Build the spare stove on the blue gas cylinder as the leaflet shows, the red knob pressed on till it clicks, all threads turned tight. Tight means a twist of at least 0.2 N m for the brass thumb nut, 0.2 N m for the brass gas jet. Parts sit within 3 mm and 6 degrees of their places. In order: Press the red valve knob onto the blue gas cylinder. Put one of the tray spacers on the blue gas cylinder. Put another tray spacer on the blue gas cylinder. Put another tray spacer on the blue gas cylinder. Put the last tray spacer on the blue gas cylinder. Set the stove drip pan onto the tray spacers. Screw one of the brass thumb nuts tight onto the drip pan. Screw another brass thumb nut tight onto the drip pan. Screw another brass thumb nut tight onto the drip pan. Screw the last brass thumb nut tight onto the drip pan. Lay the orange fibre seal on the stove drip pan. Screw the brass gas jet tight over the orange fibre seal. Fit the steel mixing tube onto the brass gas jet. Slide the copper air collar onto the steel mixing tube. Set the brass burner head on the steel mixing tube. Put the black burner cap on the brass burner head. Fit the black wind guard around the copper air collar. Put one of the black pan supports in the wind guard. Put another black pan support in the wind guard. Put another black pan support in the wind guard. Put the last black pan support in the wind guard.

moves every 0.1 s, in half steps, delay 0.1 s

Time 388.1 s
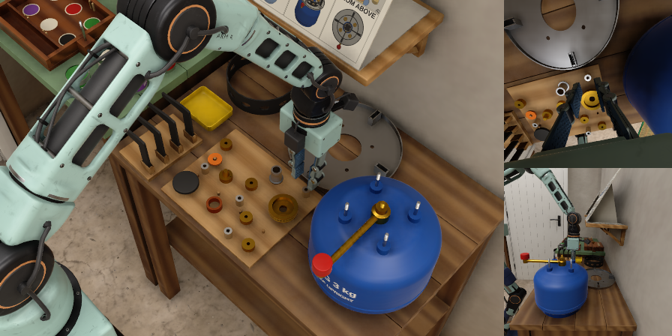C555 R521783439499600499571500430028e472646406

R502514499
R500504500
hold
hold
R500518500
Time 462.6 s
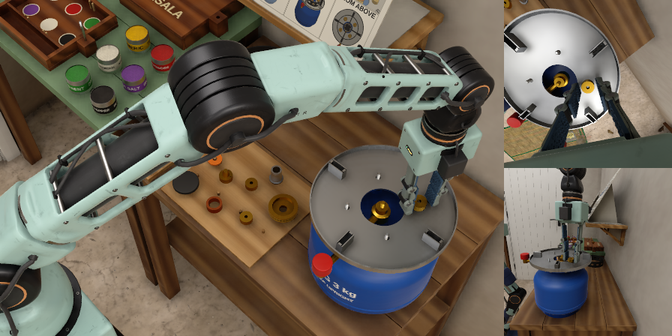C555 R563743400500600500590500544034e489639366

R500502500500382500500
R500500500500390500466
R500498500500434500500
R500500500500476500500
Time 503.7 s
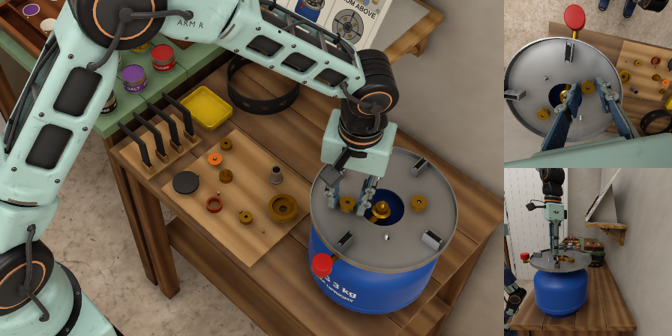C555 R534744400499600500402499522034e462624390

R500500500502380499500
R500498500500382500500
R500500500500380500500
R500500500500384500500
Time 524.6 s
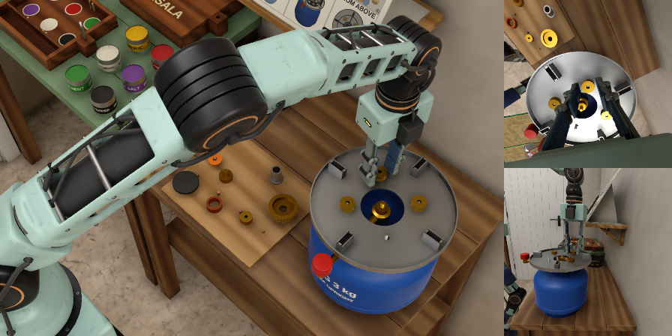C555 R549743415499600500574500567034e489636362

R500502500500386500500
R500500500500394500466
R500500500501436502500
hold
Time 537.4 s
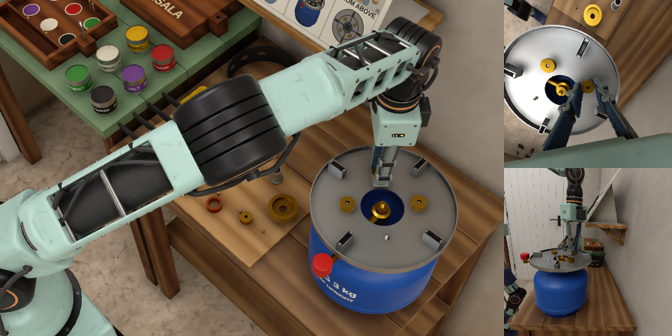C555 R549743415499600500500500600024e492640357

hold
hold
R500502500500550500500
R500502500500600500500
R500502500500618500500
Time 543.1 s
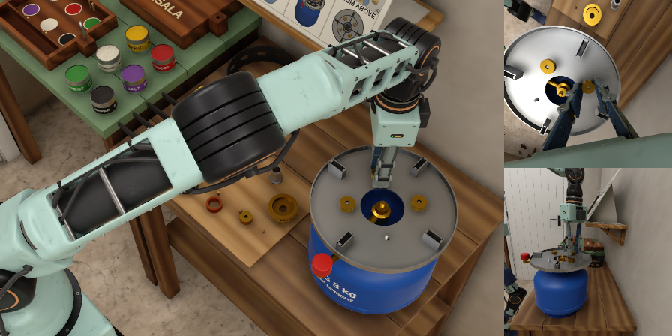C555 R549743415499600500501500600025e491639358

hold
hold
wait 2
R500500500500544500500
R500500500500588500500
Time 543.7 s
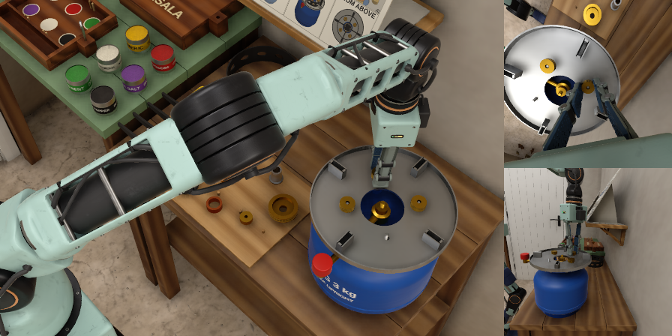C555 R549743415499600501500499600024e491639357

R500500500500604500500
R500500500500606500500
R500500500500604500500
R500500500500602500500e488492520
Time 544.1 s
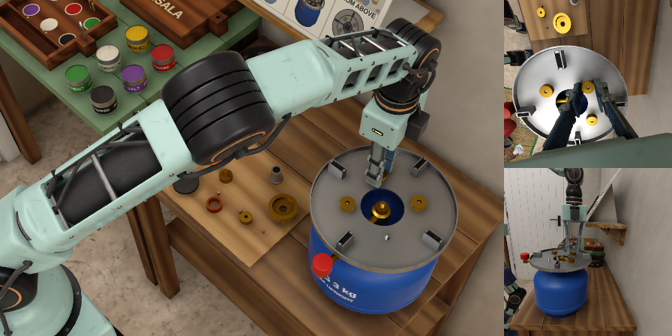C555 R549744415499600501566500575024e488636362

R500500500500604500500
R500500500498604501500
R500500500498604501500
R500500500500602500500
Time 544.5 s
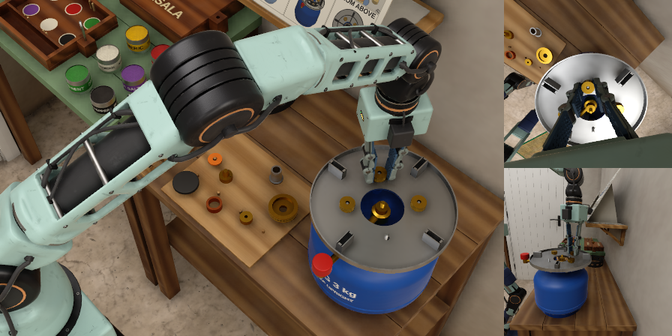C555 R549744415499600500600501496024e485634369

R500500500500602500500
R500500500500602500500
R500500500500602500500
R500500500500606500500
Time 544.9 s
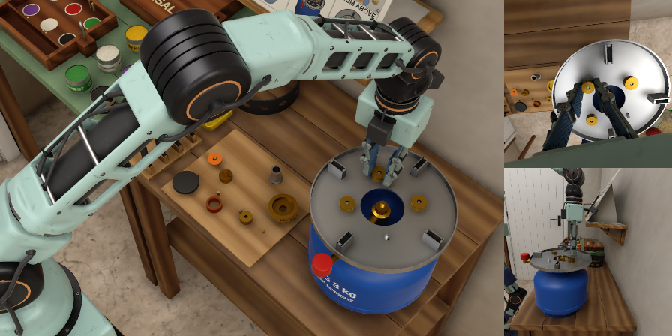C555 R549744415499600500575501434024e482633373

R500500500500604500500
R500500500500600500500
R500500500500574500500
R500500500500548500500
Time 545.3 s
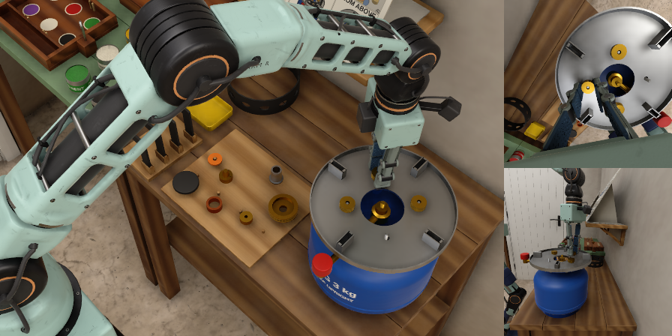C555 R549744415500600500507500400024e479632379

R500500500500540500500
R500500500500538500500
R500500500500536500500
R500500500500536500500
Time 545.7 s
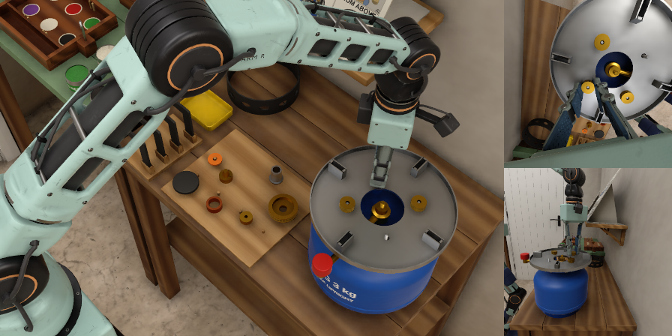C555 R549744415500600500473500404024e478632381

R500500500500536500500
R500498500500536500500
R500498500500538500500
R500498500500536500500e501500502
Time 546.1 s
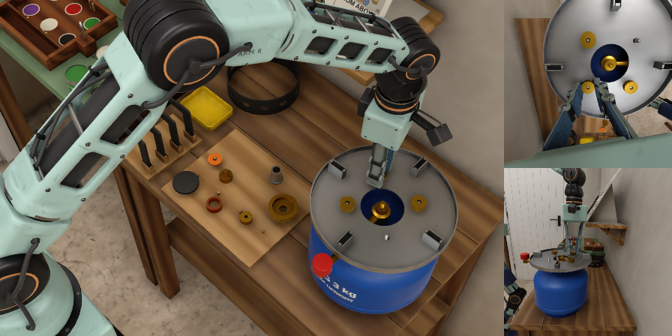C555 R549744415500600500448500415024e477632383

R500498500500536500500
R500500500500536500500
R500500500500528500500
R500500500500518500500
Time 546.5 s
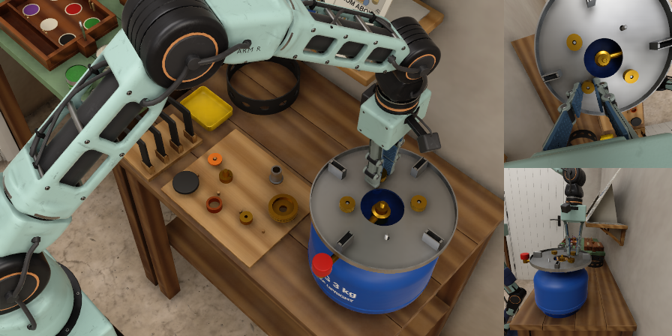C555 R549744414500600500427500432024e477632384

R500500500500512500500
R500500500500512500500
R500500500500514500500
R500500500500514500500
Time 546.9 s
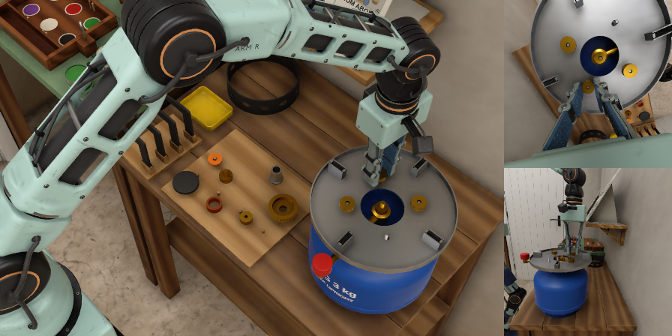C555 R549744414500600500419500442024e476633385

R500500500500514500500
R500500500500514500500
R500500500500514500500
R500500500500496500500
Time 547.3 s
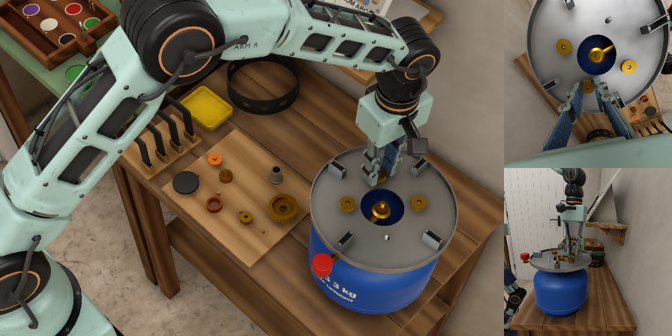C555 R549744414499600500414500449024e476633386

hold
hold
hold
hold
R500500500500516500500
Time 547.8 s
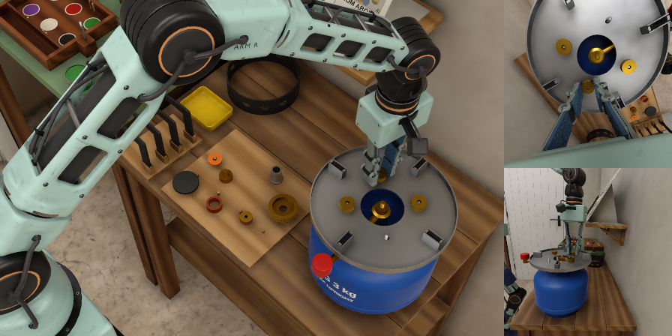C555 R549744414499600500415500448024e476633386

R500500500500534500500
R500500500500540500500
R500500500500542500500
R500500500500542500500
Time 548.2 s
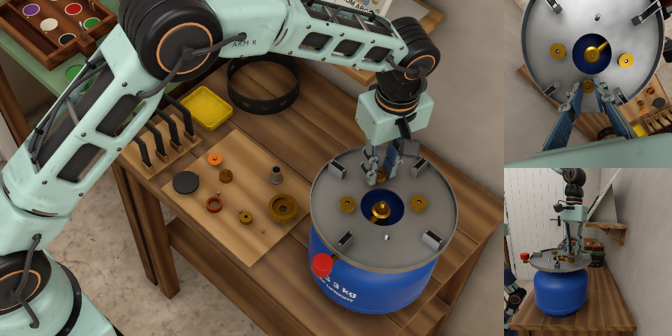C555 R549744414499600500407500464024e475633387

R500500500500542500500
R500500500500540500500
R500500500500538500510
R500500500500524500500
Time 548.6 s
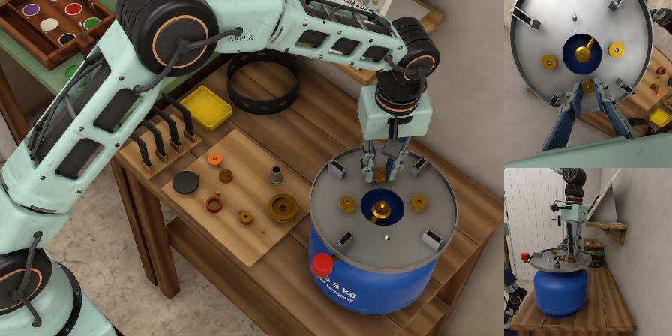C555 R549744414499600500400499494024e474633389

hold
hold
R500496500
R500478500
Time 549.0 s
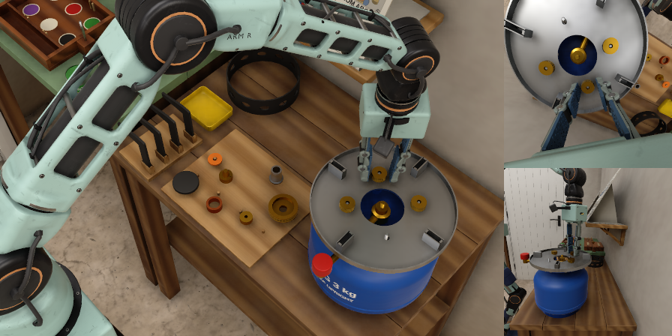C555 R549744415499600500400499505035e474633390

R496460500500496500500
R477450502500474500500
R456456508498448501500
R439466513498430501500
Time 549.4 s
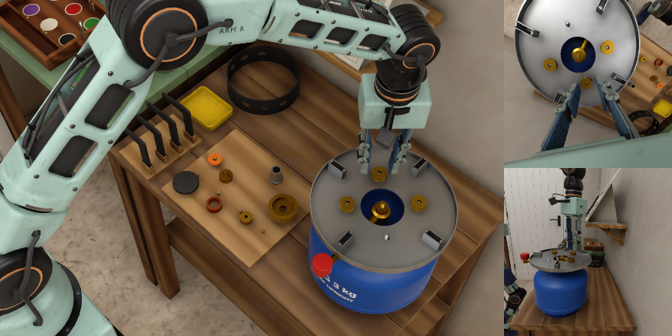C555 R547737415500600500400500497035e471630388

R430480514500420500503
R430494512500418500500
R430504512501418502500
R430518514499416503500
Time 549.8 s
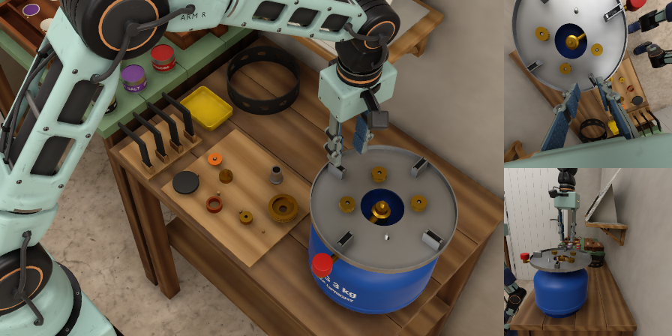C555 R531732418500600500423500436038e460619382

R433528511498416501500
R438538511500416500500
R443546509501416502500
R452552508499416503500
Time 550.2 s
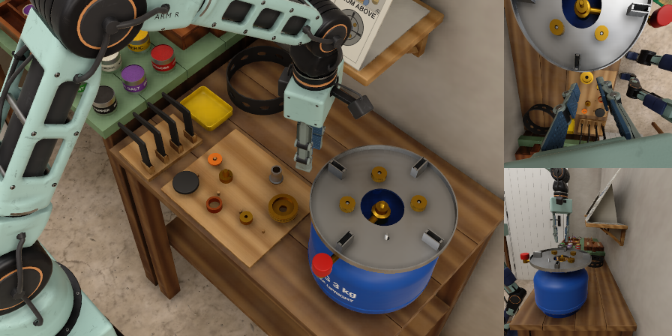C555 R516738420500600500476500403038e458616380

R456558508498414501500
R460562509500416500500
R464564505501418502500e532518499
R464566505501416502500e536522499
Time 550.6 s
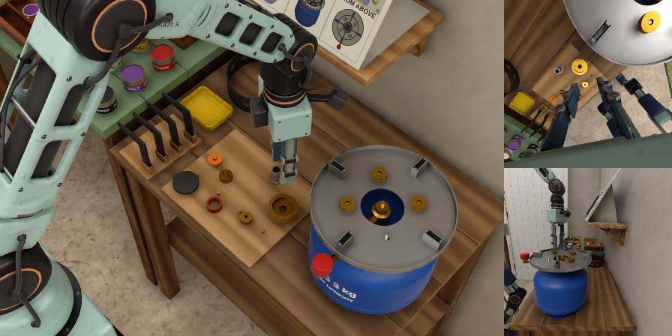C555 R508749422500600499531499405038e460618380

R468566506500416500500
R468566506500416500500
R466566507501418502500
R468564506501418502500
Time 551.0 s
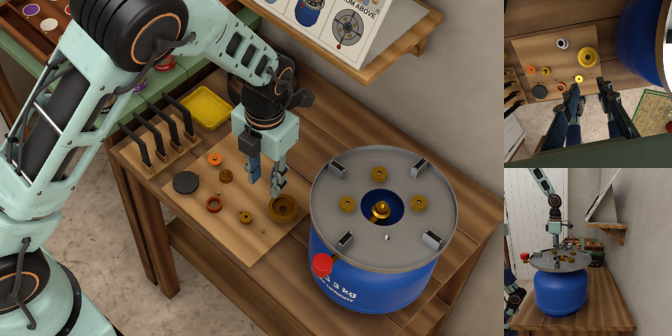C555 R500764423500600499582500443038e468624382

R468566506502416499500
R472562504502426499500
R475558503500438500500
R486546503500462500500
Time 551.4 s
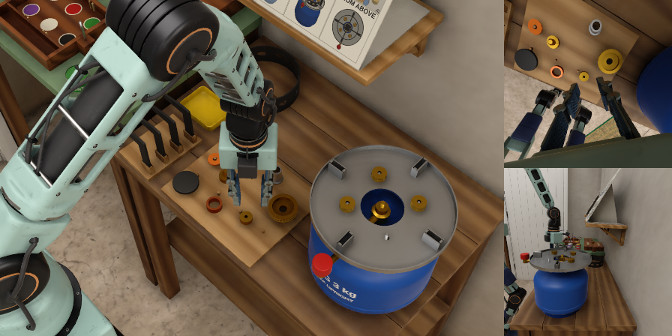C555 R493779424499600500600501500038e475631386

R494530502
R497514499
hold
hold
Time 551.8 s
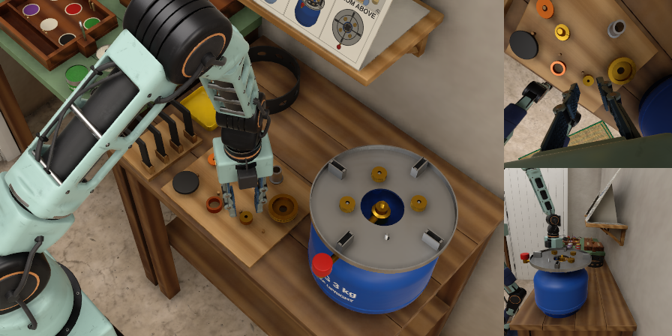C555 R491786425499600500598501517038e477636389

hold
R502512499
R503524501
R501532502
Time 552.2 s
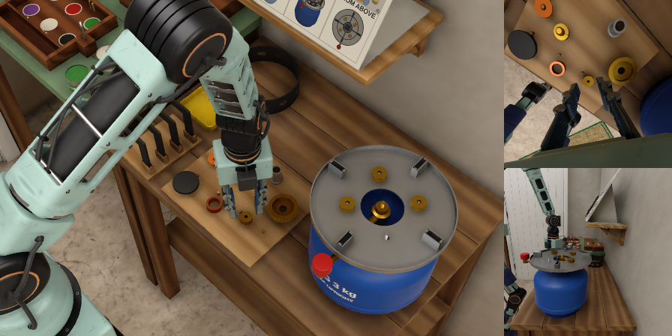C555 R491788424499600500599501517038e477637390

R500534500
R500528500
R503518501
R500508500
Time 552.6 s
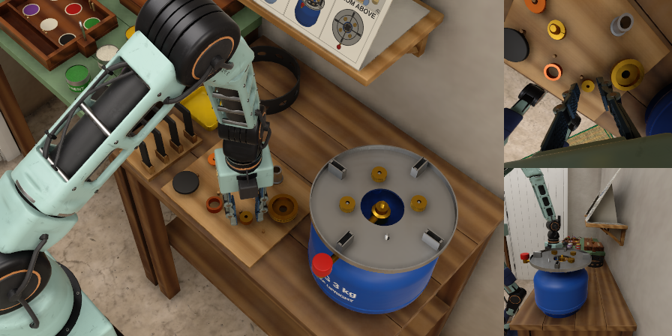C555 R492794425499600500599501517038e479642394

hold
hold
R500500500500500500462
hold
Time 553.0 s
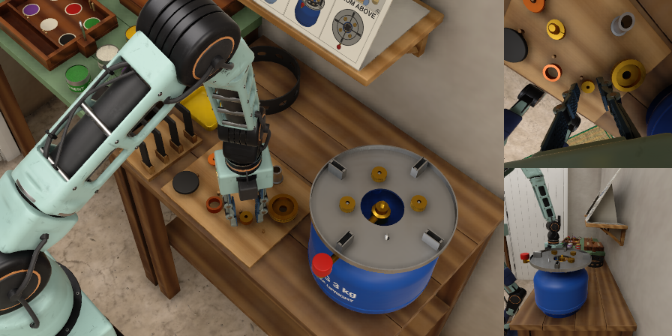C555 R492795425499600500599501517038e479643394

hold
hold
hold
hold
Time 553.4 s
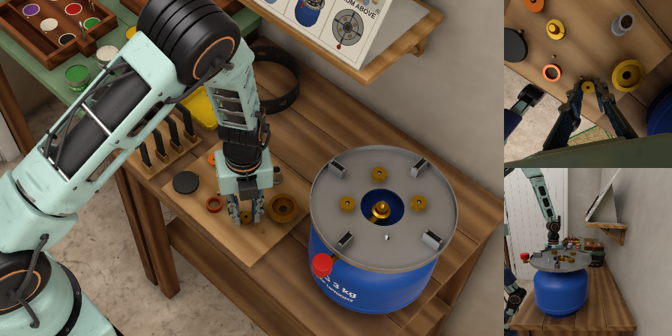C555 R492795425499600500599501517024e479643394

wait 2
R500476500
R502452499500498500500
R507430495500492500500
R514416491500482500500
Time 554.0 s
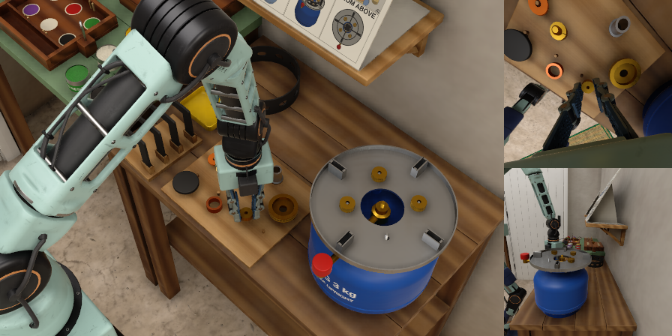C555 R492788424500600500598500518024e477636389

R526404484500470500500
R532402477498460501500
R537400473499452503500
R537402473499452503500
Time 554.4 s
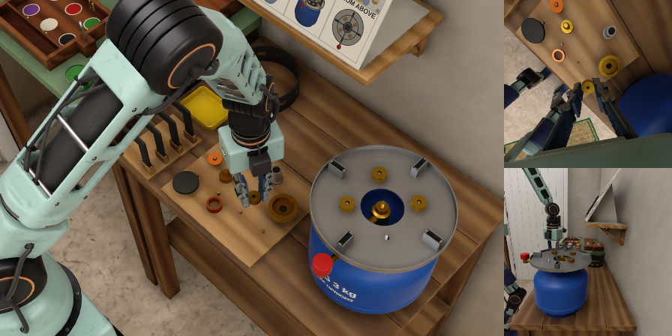C555 R497769421500600500592500538024e475627376

R543402473500452500500
R546406469500454500500
R555414464499454503500e492484435
R567422457499452503500e500494438
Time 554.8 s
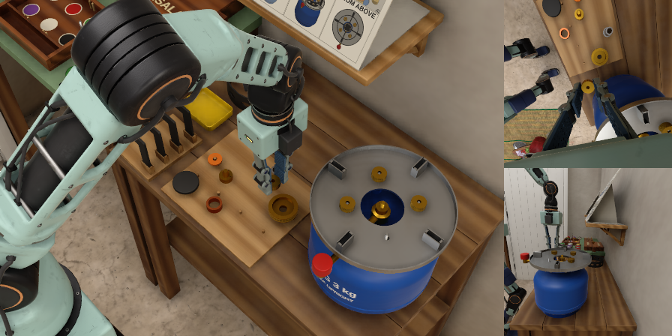C555 R505748415500600500573500568024e471619360

R575438450500452500500e507502446
R582450445500452500500
R585468442500454500500
R590484440500454500500
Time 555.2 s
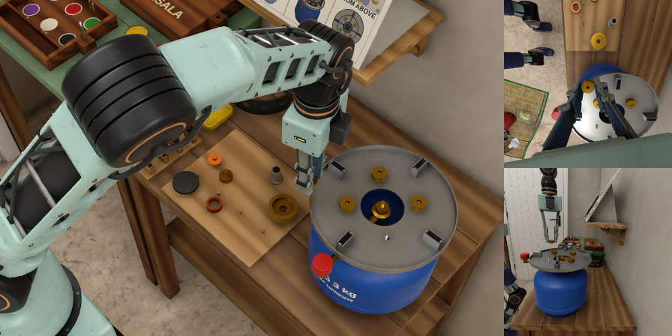C555 R521733405499600500544500590024e472618348

R590498440500454500500
R589506440499454498500
R576516447499462498500
R558522461499472498500
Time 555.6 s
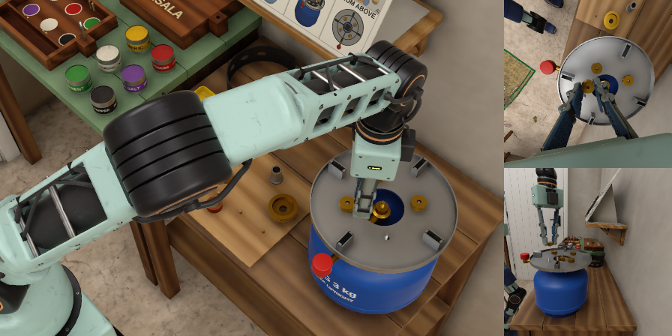C555 R543732390499600501507499600024e482629338

R534526476499484498500
R512526493
R502516499
hold
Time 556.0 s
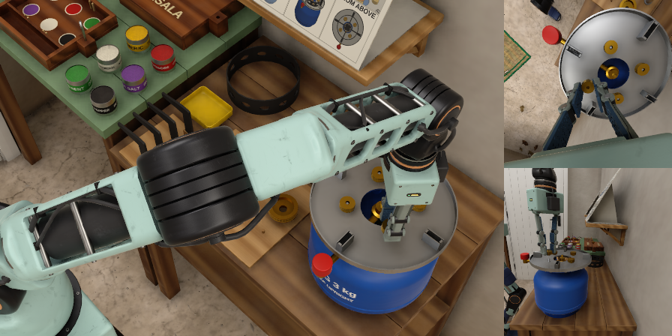C555 R549738386499600501497499600024e486633336

hold
hold
R500504500
R498508501
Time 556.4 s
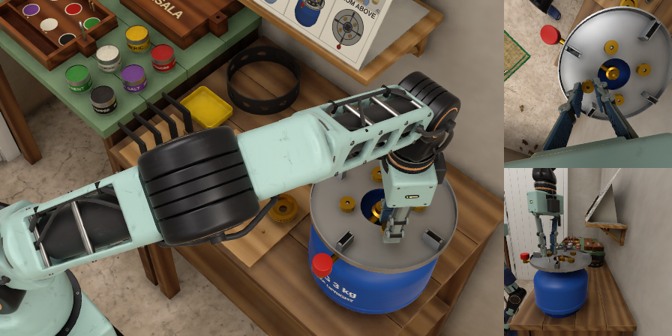C555 R549738386499600501497499600024e485632336

R498510501
R500510500
R500510500
R500510500
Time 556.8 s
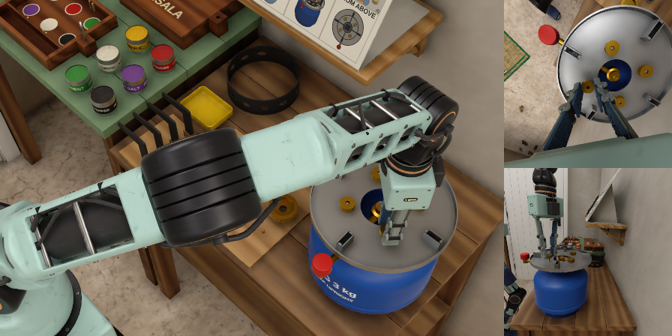C555 R549740386499600501497499600024e486633336

R500510500
R500510500
hold
hold
